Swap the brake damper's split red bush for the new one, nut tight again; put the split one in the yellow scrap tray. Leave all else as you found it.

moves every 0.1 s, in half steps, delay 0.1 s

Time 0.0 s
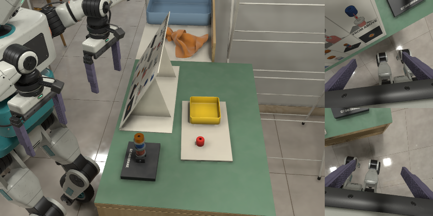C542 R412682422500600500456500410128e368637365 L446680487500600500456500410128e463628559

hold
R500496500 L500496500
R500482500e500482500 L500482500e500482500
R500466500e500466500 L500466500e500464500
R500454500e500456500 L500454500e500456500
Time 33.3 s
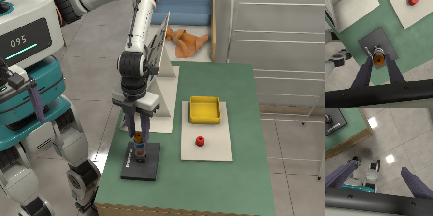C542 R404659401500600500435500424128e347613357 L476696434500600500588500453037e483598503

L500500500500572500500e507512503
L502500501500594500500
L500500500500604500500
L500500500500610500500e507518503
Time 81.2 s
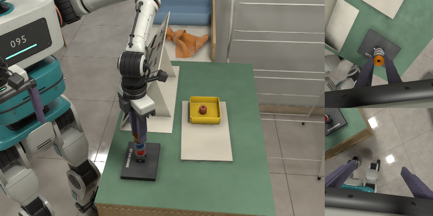C542 R404659401500600500435500424128e347613357 L476696434500600500551500414029e485602504

L501500498498598499500
L501500498500602500500e506514505
L501500498500602500500
L501500498500602500500
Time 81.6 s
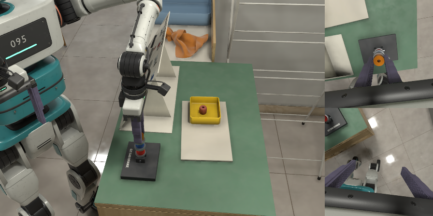C542 R404659401500600500435500424128e347613357 L476696434500600500479500402029e486605505

L501500498500604500500e505512504
L501500498500604500500
L501500498500602500500
L501500498500602500500e503508503
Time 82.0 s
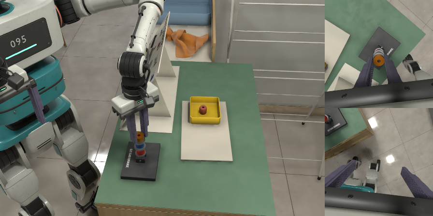C542 R404659401500600500435500424128e347613357 L476696434500600500416500445029e487609505

L501500498500604500500
L501500498499604502500
L501500498499602502500e503510505
L501500498498602499500
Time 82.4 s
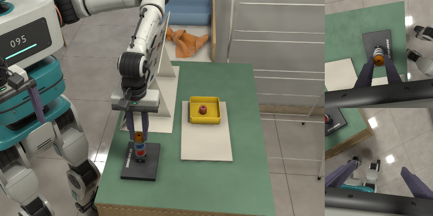C542 R404659401500600500435500424128e347613357 L476696434499600500402499520029e488612506

L501502498498604499500
L501502498500604500500e503508503
L501502498500602500500
L501502498498602499500
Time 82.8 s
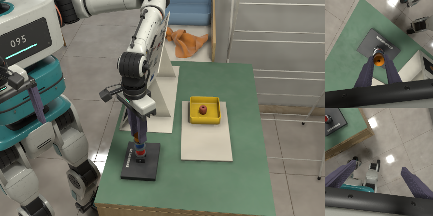C542 R404658401500600500435500424128e347613357 L476696434500600500444499583029e489614506

L501500498500604500500e502508504
L501500498500604500500
L501500498498602499500e502506501
L501500498498602499500
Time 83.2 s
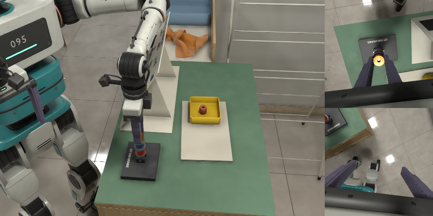C542 R404659401500600500435500424128e347613357 L476696434500600501519499598029e489616506

L501502498500604500500e502506501
L501502498500604500500
L501502498499602502515
L501502498499592502508e502506504
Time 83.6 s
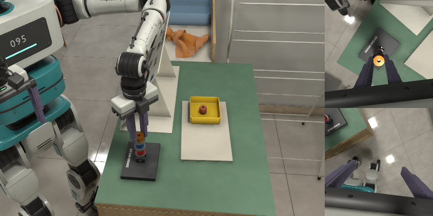C542 R404659401500600500435500424128e347613357 L476696434500600501583500556029e490618507

L501502498500578500500
L501500498500546500500
L501500498500516500500
hold
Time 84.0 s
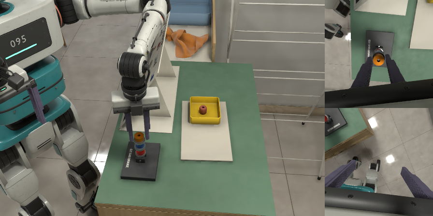C542 R404659401500600500435500424128e347613357 L476696434500600500599500513037e490619507

hold
hold
hold
L500500500500464500500
L500498500498428499500e499490502
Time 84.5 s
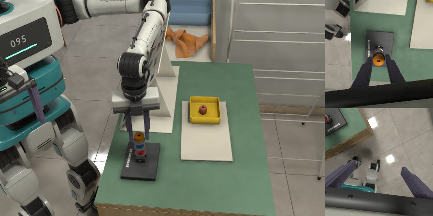C542 R404659401500600500435500424128e347613357 L476696434500600501599500516037e490619507

L500498500498406499500
L500500500500396500500e498492499
L500502500500390500500
L500500500500390500500e497488497
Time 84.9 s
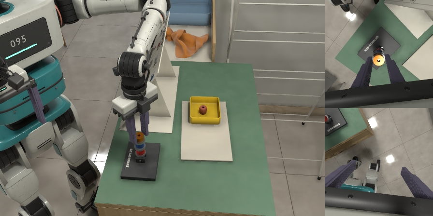C542 R404659401500600500435500424128e347613357 L476696434500600500563500578037e490617507

L500500500500390500500
L500498500500390500500
L500500500500390500500e498492499
L500500500500390500500
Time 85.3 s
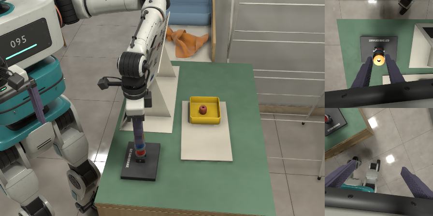C542 R404659401500600500435500424128e347613357 L476696434500600500484500599037e489616507

L498500499500390500500e497486497
L498500499500390500500
L500500500500390500500e496484499
L500500500500388500500
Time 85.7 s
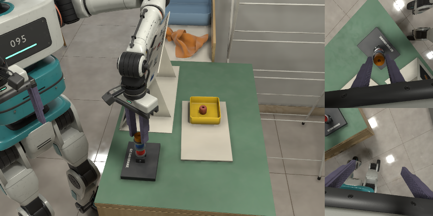C542 R404659401500600500435500424128e347613357 L476696434500600500416500554037e489613506

L500498500500388500500
L500500500500390500500e497488500
L502500501500390500500
L500500500500390500500e496486499
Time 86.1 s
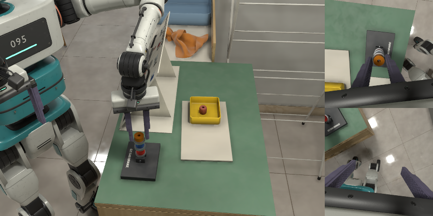C542 R404659401500600500435500424128e347613357 L476696434500600500403500474037e488610506

L500500500499390502500
L500500500500390500500e494482498
L500500500500390500500
L500500500500390500500
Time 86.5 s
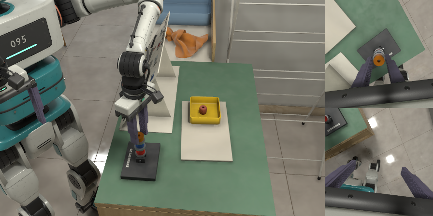C542 R404659401500600500435500424128e347613357 L476696434500600500455500411037e487607505

L500500500500390500500e493482497
L500500500500390500500
L500500500500390500500e491480495
L500500500499392502487
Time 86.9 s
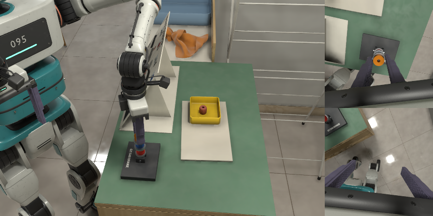C542 R404659401500600500435500424128e347613357 L476696434500600500536500407037e485604504

L500500500499400502500
L500500500500416500500e491482495
L500500500500452500500
L500500500500484500500
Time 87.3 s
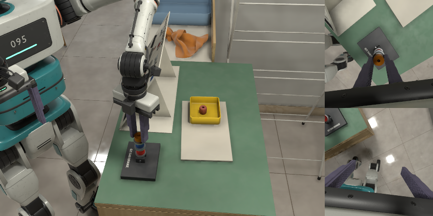C542 R404659401500600500435500424128e347613357 L476696434500600500587500450029e484600503

hold
hold
L501498498498500499493
L501498498500500500504
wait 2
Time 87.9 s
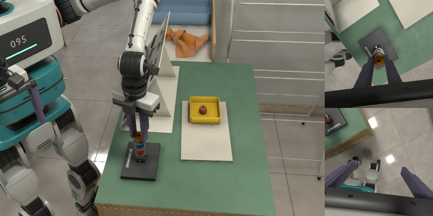C542 R404659401500600500435500424128e347613357 L476696434500600500588500453029e483600503

L501500498498536499500
L501500498498574499500
L501500498500594500500e507514503
L501500498500604500500
